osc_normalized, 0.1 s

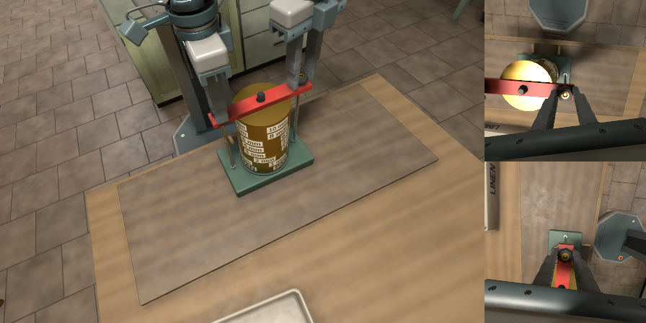R 580 -29 272, 0 0 -100, -100 -3 0, 34. L 565 155 271, 0 0 -100, -30 95 0, 34. Base. Camera 944 -65 644, -53 9 -84, 33 94 -10

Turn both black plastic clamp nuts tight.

[0.000, 0.001, -0.002, -0.005, -0.003, 0.296, 0.28, 0.000, 0.000, 0.000, 0.006, 0.003, 0.296, 0.28, 0.000, 0.000, 0.000]
